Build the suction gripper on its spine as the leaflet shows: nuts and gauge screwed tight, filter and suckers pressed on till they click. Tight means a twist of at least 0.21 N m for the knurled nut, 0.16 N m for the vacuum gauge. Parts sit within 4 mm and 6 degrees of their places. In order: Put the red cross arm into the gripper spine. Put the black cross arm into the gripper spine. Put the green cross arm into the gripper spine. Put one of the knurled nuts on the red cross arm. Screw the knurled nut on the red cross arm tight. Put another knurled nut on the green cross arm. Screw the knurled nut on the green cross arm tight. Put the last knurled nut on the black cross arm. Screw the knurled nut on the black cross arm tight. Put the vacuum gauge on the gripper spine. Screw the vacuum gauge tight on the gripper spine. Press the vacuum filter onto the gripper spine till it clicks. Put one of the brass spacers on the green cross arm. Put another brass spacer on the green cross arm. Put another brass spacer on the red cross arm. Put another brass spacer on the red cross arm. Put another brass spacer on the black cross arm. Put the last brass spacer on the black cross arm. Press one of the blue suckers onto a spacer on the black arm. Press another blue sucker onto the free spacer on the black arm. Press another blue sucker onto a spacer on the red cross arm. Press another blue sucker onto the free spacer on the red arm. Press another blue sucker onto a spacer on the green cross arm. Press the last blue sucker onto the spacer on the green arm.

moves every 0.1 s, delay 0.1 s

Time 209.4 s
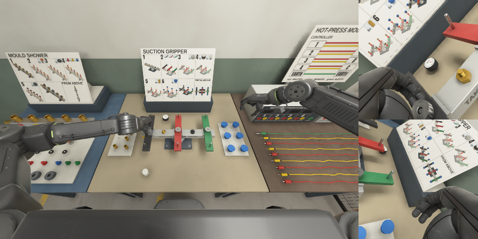C552 R584611348500600500436500577040t513513605i520565606m505565605r491534555l482533550e627560262 L462636339500600500478500402024t513478604i520442605m505442605r492467554l482467548e390572284 E500552

L499500499500564499500t500486496r500500498e499467507
L499499501501559498500i500507499m500507498r500500498l500500498
L498499502502554499500m500508498r500500498l501499498
L499499502501555499500
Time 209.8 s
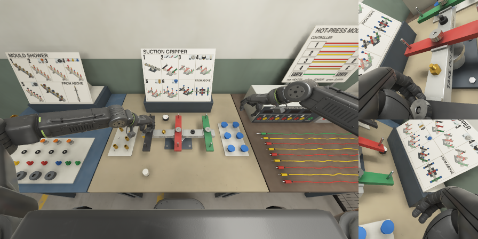C552 R584611348500600500436500577040t513513605i520565606m505565605r491534555l482533550e627560262 L462637338499600498420498440023t513477604i520442605m505441604r492467551l482467546e388563285 E500552

L500499501500561499500t499487497r500500498l500499498
L501499500499566498500e527518526
L501499500499568497500e535512533
L501499499499554498500t498487496m500506498r499499499l500499499
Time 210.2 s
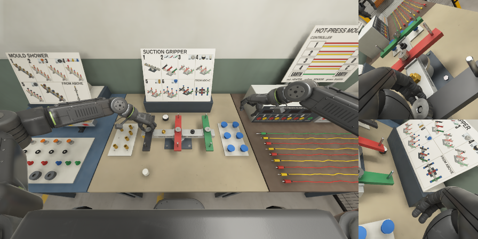C552 R584611348500600500436500577040t513513605i520565606m505565605r492534555l482533550e627560263 L461637339498600500400498502023t514477604i521442605m505442604r492467549l482466544e393566291 E500552

L501498499499533498500
hold
Lt498488497i498506499m500505499r500499499
hold
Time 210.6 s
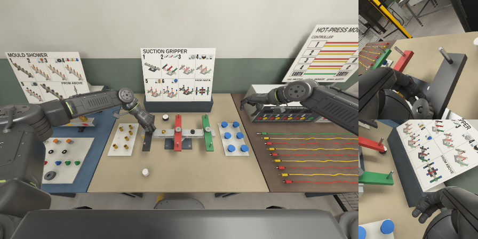C552 R584610348500600499436500577040t513513605i520565606m505565605r491534555l482533550e627560262 L461636339500600500412500547023t514478604i521443605m505442604r491466548l482465543e401567297 E500552

Lt498488497r500499499
L501499499501494500500t498492498i500504499m500503499
L501499499501474500500t500498500i500501500m500501500e485494488
L501499499501453500500t500501500i500499500m500499500r500501500
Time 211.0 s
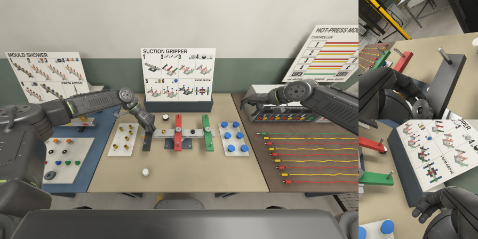C552 R584610348500600500436500577040t513513605i520565606m505565605r491534555l482533550e627560262 L461636339500600500412500547024t514478604i520443605m505442605r492465547l482465543e401567297 E500552

L500499499500438500500i500498500m500498500
L499500499500435500500t500501500i500498500m500497500e475479477
L500499499500440499500i500498500
L501498498501446498500m500499500e488484488
